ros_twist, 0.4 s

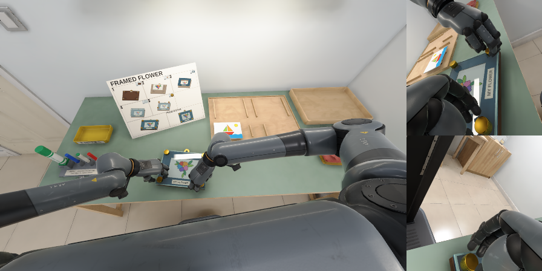R 306 -33 807, 1 1 -100, -54 84 0, 31, tips 17 23 124, 26 70 125, 6 70 124, -13 40 66. L 358 149 810, -2 1 -100, -30 95 2, 27, tips 17 -25 123, 26 -69 124, 6 -68 123, -13 -42 59. Base. Head -9 57. Camera 120 -11 1470, 54 -8 -84, -16 -99 0

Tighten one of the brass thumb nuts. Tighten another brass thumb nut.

right_twist: {linear: {x: 0.003, y: 0.001, z: -0.001}, angular: {x: 0.00, y: -0.02, z: 1.67}}
right_gripper: {position: 0.031}
right_thumb: {thumb_x: 0.000, thumb_y: 0.000, thumb_z: 0.000}
right_index: {index_x: 0.000, index_y: 0.000, index_z: 0.000}
right_middle: {middle_x: 0.000, middle_y: 0.000, middle_z: 0.000}
right_ring: {ring_x: 0.000, ring_y: 0.000, ring_z: 0.000}
left_twist: {linear: {x: -0.006, y: -0.004, z: -0.004}, angular: {x: 0.01, y: 0.00, z: 1.63}}
left_gripper: {position: 0.030}
left_thumb: {thumb_x: 0.000, thumb_y: 0.000, thumb_z: 0.000}
left_index: {index_x: 0.000, index_y: -0.003, index_z: 0.000}
left_middle: {middle_x: 0.000, middle_y: -0.003, middle_z: 0.002}
left_ring: {ring_x: 0.000, ring_y: 0.004, ring_z: 0.015}
cmd_vel: {linear: {x: 0.000, y: 0.000}, angular: {z: 0.000}}
head: {pan: 0.00, tilt: 0.00}
